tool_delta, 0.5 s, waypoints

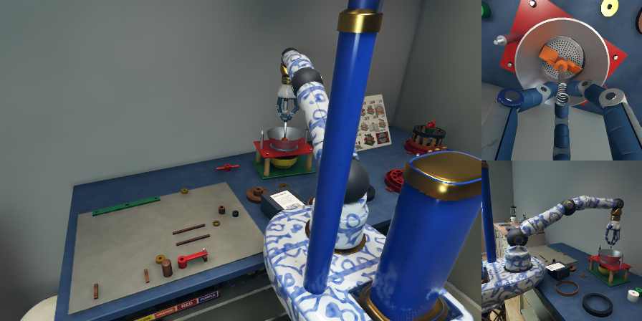R 199 436 1230, 0 100 -2, -97 0 -23, 13, tips 0 -14 147, 13 7 146, -13 7 147. Base. Camera 686, 0 47 88, 100 0 0

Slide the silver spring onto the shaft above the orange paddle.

R500500513499498500487t500510495i487492493m514492492 B500500500
